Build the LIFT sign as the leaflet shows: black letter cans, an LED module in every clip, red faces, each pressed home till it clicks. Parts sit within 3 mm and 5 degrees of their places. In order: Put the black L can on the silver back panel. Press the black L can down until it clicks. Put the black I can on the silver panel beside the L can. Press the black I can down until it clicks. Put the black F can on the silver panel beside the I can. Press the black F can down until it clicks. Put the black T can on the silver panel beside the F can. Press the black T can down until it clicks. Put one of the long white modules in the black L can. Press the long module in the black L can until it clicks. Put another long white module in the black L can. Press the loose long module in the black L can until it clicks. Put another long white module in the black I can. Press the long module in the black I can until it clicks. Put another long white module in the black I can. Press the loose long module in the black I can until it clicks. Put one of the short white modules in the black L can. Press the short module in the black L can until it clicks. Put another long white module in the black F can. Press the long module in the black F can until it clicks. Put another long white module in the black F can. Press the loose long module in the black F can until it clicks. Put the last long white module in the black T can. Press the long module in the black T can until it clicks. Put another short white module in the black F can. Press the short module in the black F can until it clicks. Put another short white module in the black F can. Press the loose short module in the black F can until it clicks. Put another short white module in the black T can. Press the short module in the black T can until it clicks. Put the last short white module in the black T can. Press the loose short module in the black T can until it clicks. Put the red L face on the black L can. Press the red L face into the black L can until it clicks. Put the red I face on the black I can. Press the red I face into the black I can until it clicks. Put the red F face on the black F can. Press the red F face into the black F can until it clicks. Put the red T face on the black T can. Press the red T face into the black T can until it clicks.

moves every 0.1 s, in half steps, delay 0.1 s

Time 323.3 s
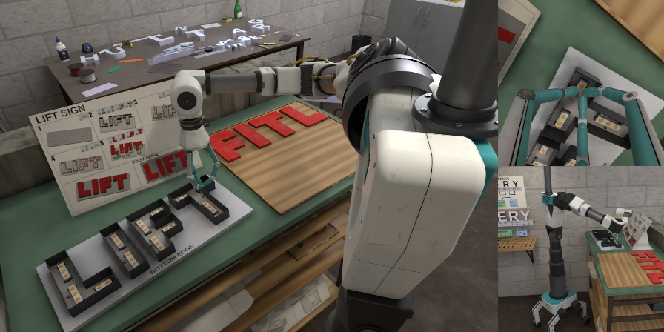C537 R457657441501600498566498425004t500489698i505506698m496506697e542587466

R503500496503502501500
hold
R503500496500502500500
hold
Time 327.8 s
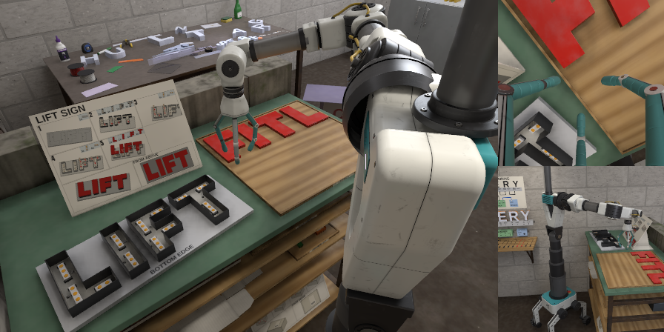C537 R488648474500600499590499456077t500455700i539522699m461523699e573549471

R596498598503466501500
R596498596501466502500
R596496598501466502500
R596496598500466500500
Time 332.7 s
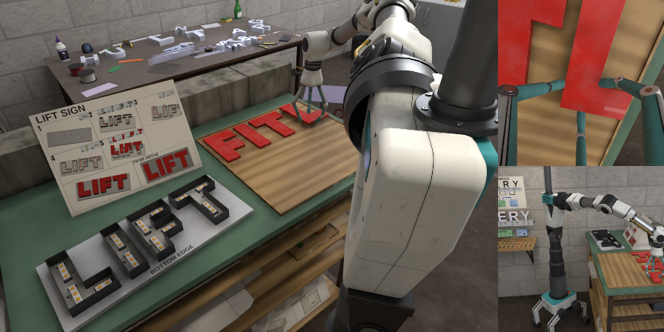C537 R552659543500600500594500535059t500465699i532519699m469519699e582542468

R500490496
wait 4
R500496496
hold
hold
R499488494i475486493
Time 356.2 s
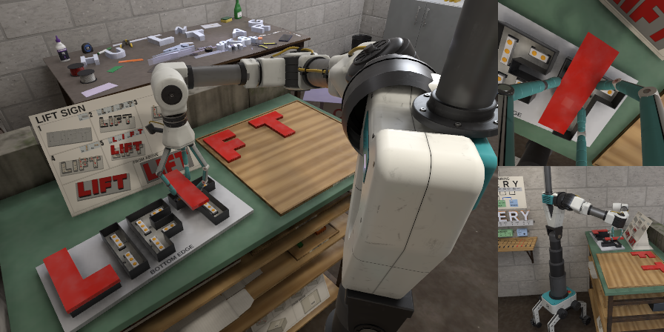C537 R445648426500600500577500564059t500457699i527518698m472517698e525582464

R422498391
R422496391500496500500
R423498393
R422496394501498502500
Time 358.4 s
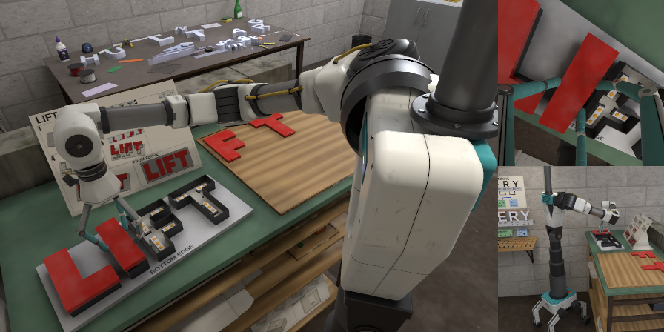C537 R415652386505600500574496567059t500457699i527518698m471517699e485589435

R503504496
R510500497
R514498497
R514498497
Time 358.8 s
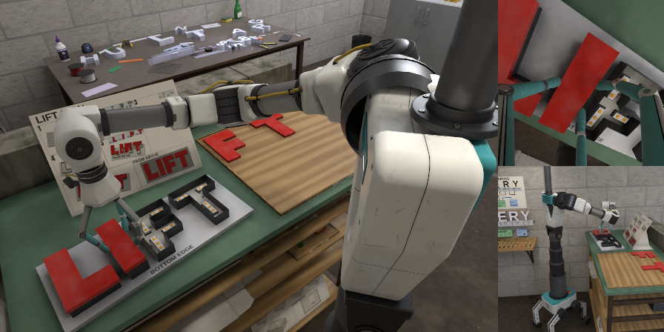C537 R415653386505600500574496567059t500457699i527518698m471517699e486589435

R510500497499500503500
R507502496498502505500
R508502498497500508500
R505504497
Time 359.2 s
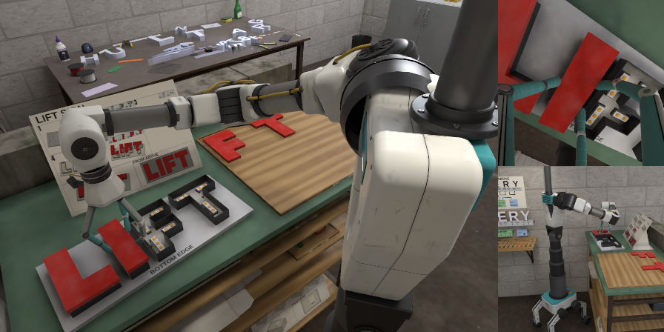C537 R416653386503600500574498567059t500457699i527517698m472517699e488590437

R504504498498500505500
R501506497
R499504498
hold
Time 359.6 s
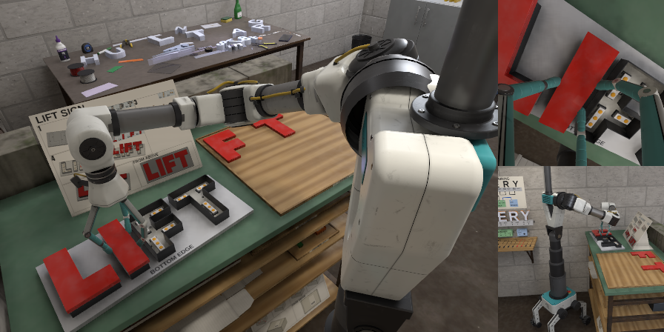C537 R416654386500600499574501567059t500457699i527517698m472517699e489591438

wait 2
Rt500510499i498494499m501494499
Rt500501500i500500501m500500501
R501500497t500499500i501500500m499500500
Rt500498500i502500500m498500500
Rt500498500i503500500m497500500
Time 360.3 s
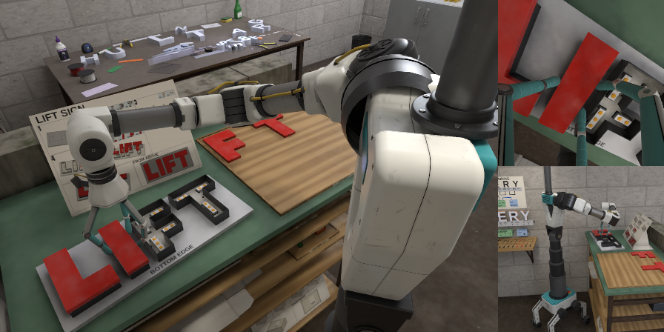C537 R416654386500600498574501567062t500454699i527519698m471518699e489591438

Rt500498500i503501500m497501500
Rt500494500i513506500m488506500
Rm488506500
Rt500498500i509503500m492504500
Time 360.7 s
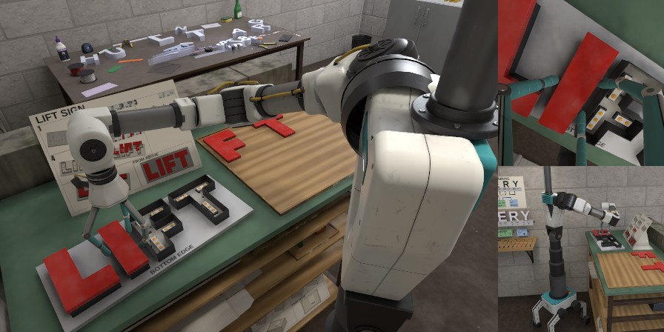C537 R416655386500600498574501567081t500449699i538523699m461523699e489591438

R501496497t500502501i503500501
R501492497t500504500
R501484497502500499500t500503500
R501478497504500500500
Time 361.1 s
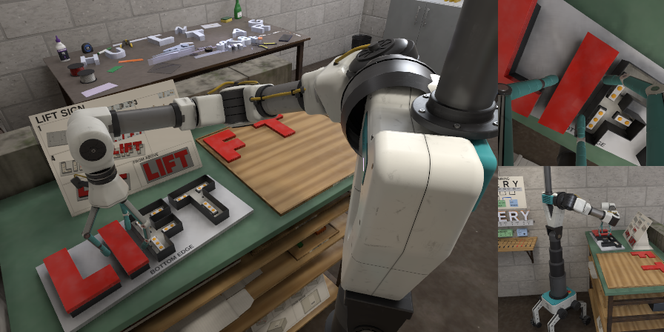C537 R416654386500600499574501567082t500452699i541524699m459524699e489591438

R501474497
R503478496
R501484497
R500490496t500505500i496498500m504497500
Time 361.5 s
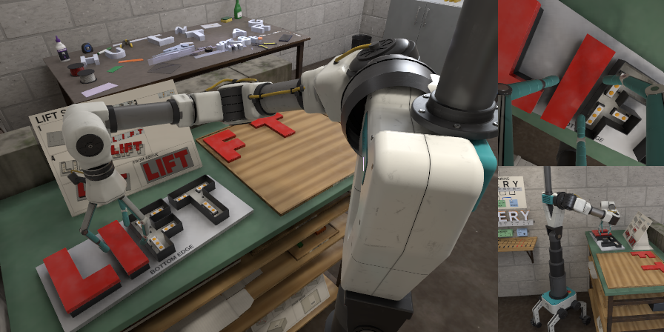C537 R416650386500600500574500567082t500452699i541524700m459524699e488589438

R497492495
Rt500505500i496498500m504497500
R497494495t500505500i496497500m504498500
R496494493t500505500i496497500m504498500
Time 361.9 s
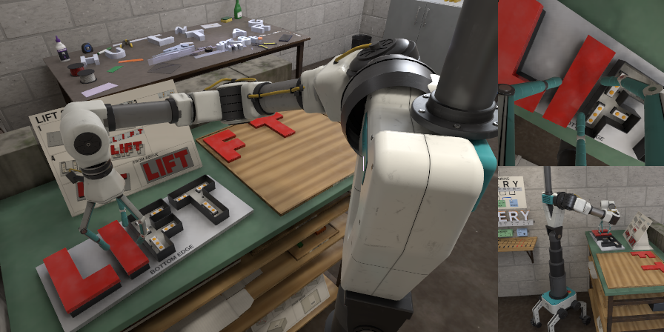C537 R415650386500600500574500567071t500459699i537521700m463521699e487589437

Rt500505500i496497500m504498500
R496496491t500505500i495498500m504498500
R498498492500502500500t500505500i495498500m504498500
R498498492t500505500i495498500m504498500
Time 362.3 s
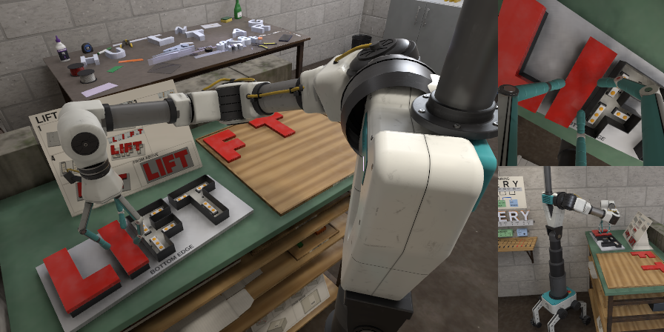C537 R414649385500600500574500567058t500465699i531518700m468518699e486588436

R499500494t500505500i496497500m504498500
R497500495t500505500i496497500m504498500
R498502496t500505500i495497500m504498500
R500504496t500505500i495497500m504498500
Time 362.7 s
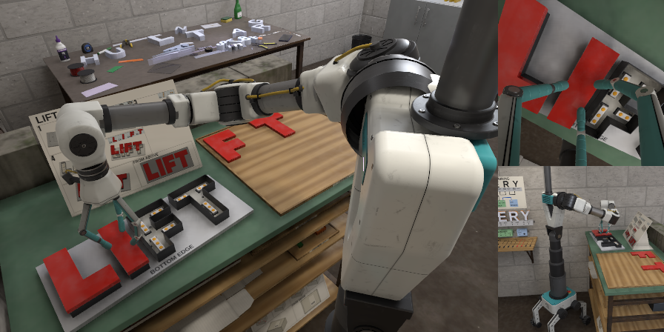C537 R414650384500600500575500566046t500472699i526515700m473516699e486588436

R501506497t500505500i495497500m504498500
R501510497t500505500i495497500m504498500
R501516497t500505500i495497500m504498500
R501520497t500505500i495497500m503498500
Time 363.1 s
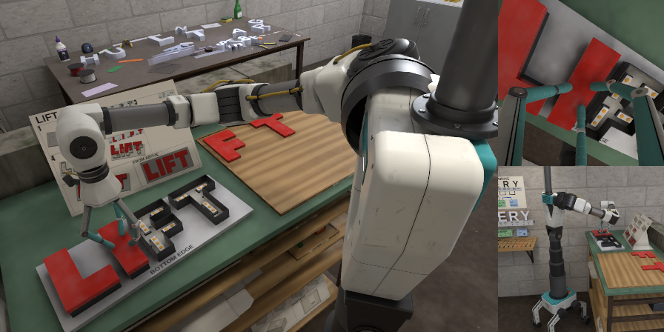C537 R414651384500600500575500566034t500478699i520511699m478513699e486589435

R503522496t500505500i496497500m503497500
R504526498t500505500
R502530499i495497500
Rt500505500i496497500
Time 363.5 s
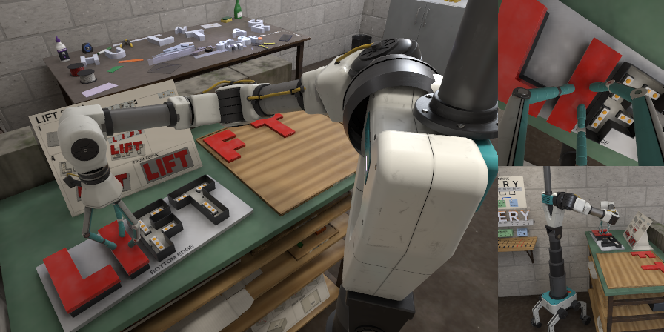C537 R414652384499600500575501566032t500481700i519512699m478514699e486589435

R502530499
Rt500505500
R504530498t500505500
Rt500505500
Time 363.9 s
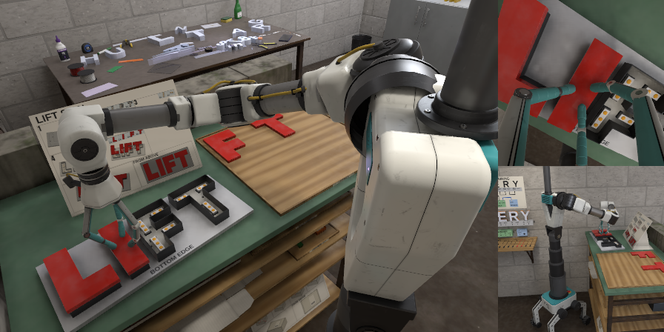C537 R413652384499600500575501566030t500484700i519514699m479514699e486589435

Rt500505500i501498500m499499501
R504524500t500492500m501497501
R504516500t500490500i501497500
R508500503t500486500i503498501m499498501
R507480505t500482500i509503501m493503501
R517470521t500478500i516508501m486508502
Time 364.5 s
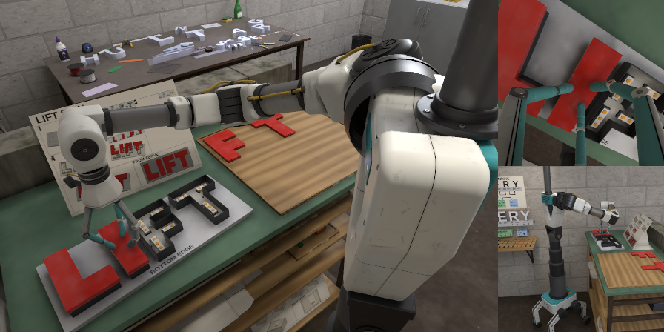C537 R414652384500600500575500566036t500473699i520511699m480511699e486589436

R532466542500502500500t500483500i518511500m482511501
R551478569t500489500i514509500m485509500
R564490591t500497500i507505500m492505499
R571496605500502500500i502502500e592496575
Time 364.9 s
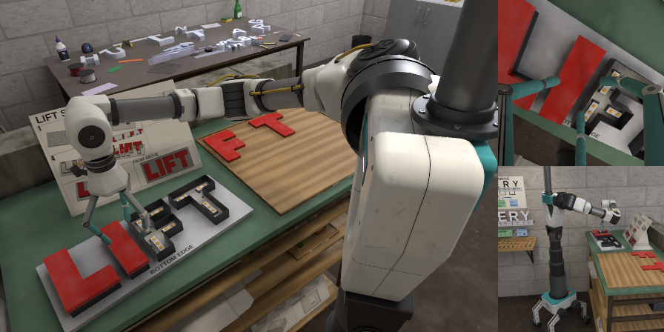C537 R419648393500600500575500566080t500452699i540522700m460522700e494587445

R574496611500504500500e598494573
R578498611
R577496612
R577498612501502497500
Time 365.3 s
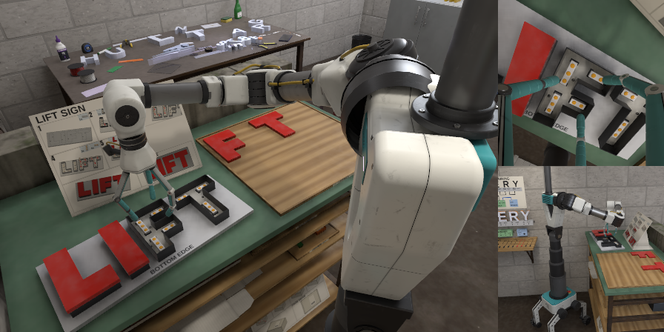C537 R432648412499600500577501564081t500453699i541523700m459523700e512585457

R577498612499504498500
R577498612
R577498612500504500500
R577496612
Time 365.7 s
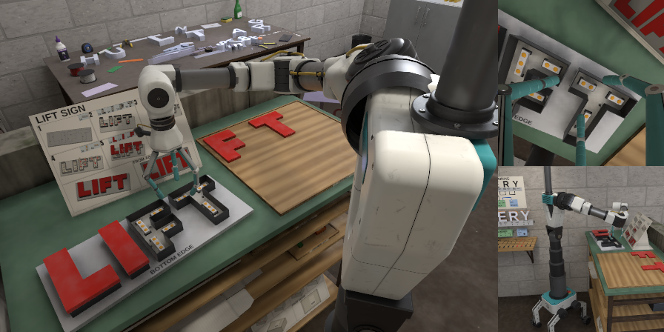C537 R445648432500600499578500563081t500453699i541523700m459523700e530579466

R577498612502504499500
R578496614
R575496613
R577496612500504500500
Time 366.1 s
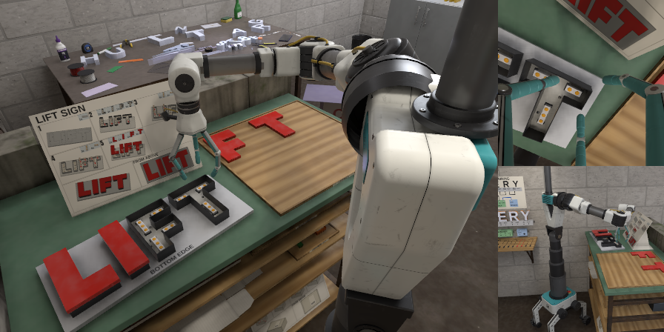C537 R458647452500600500579500561081t500453699i541523700m459523700e547571471

R577498612
R573498613500504500500
R565498615
R545500616502504499500
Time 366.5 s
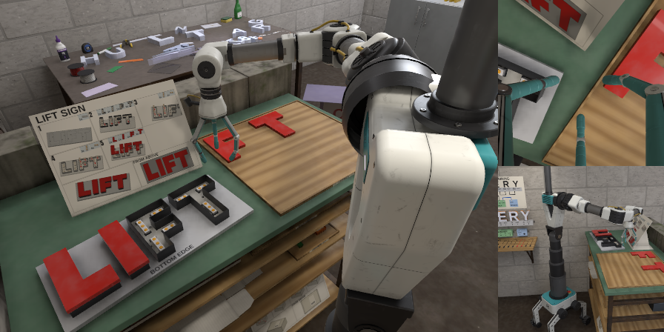C537 R470648472500600500580500560081t500453699i541523700m459523700e560563472

R519506617
R496518606
R484532586500502500500
R485538556
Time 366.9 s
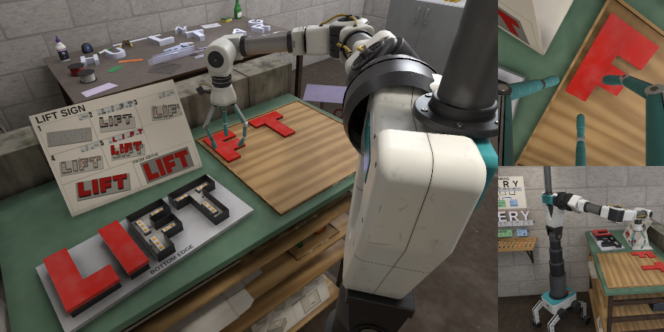C537 R473650492500600499581500559081t500453699i541523700m459523700e559564472

R492534529
R498522510
R500510500
hold
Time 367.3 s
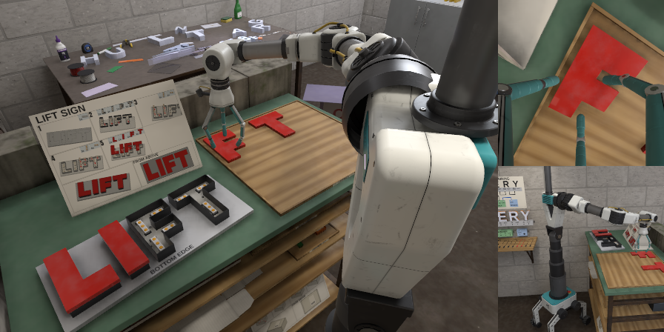C537 R472656498500600499581500558081t500453699i541523700m459523700e556567472

hold
hold
hold
R501504497
R501512497
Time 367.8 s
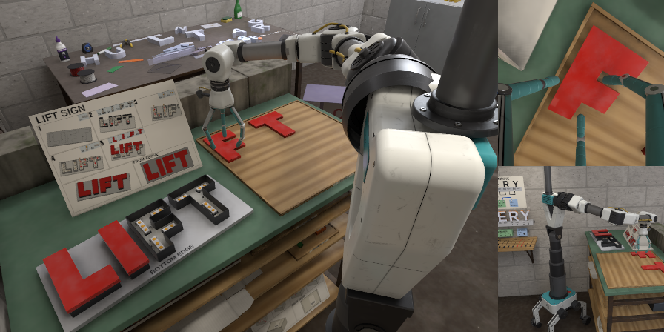C537 R472656498500600500581500558081t500453699i541523700m459523700e556567472

R501520497
R503522496
R504520498
R504518498
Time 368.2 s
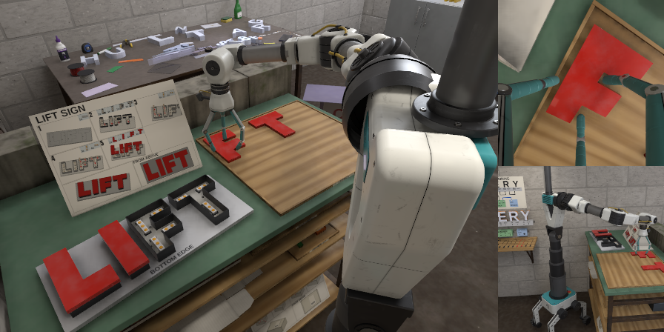C537 R472660498500600500581500558081t500453699i541523700m459523700e555569471

R501512497
R501506497
hold
Rt500499501
